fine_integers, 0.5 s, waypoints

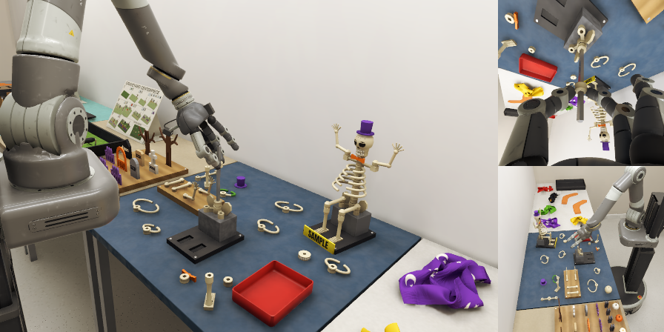R 493 113 259, 38 -38 -84, 73 69 1, 17, tips 0 -22 175, 30 96 176, 0 19 177, -30 94 176. Base. Camera -13 -755 636, 54 76 -37, 82 -56 5
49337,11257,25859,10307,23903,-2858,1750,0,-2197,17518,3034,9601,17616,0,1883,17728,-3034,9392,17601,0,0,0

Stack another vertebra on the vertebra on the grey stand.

49211,11313,16240,10294,23936,-2694,323,0,-775,16942,3034,9565,17632,0,-191,16876,-3034,9398,17595,-39,0,1
